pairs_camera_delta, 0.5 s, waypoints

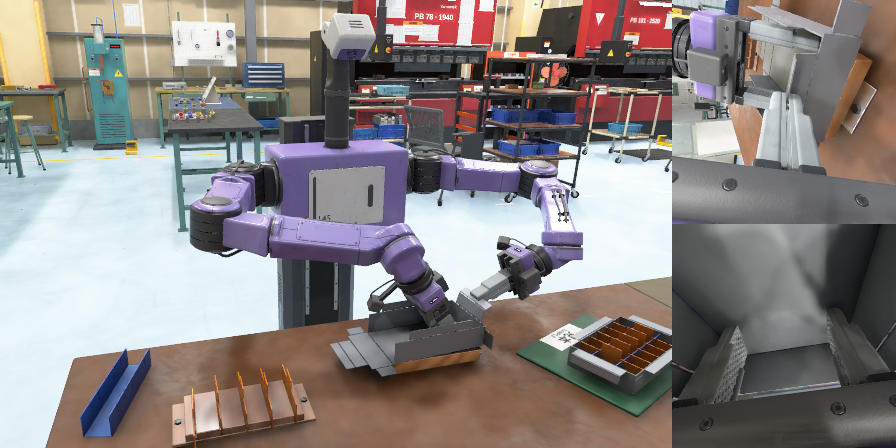R 208 203 1009, 47 76 45, -35 -30 89, 68. L 284 142 1019, -86 47 -18, 36 83 43, 0. Base. Camera 560, 2 -95 -32

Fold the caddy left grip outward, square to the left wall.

R: position x=+1 y=+16 z=+6 rotation rx=-0.2 ry=-0.6 rz=+0.7 grip=+1 | L: position x=+11 y=-1 z=+1 rotation rx=+0.5 ry=+0.3 rz=-0.6 grip=+13 | base forward=+0 left=+0 turn_left=+0.0
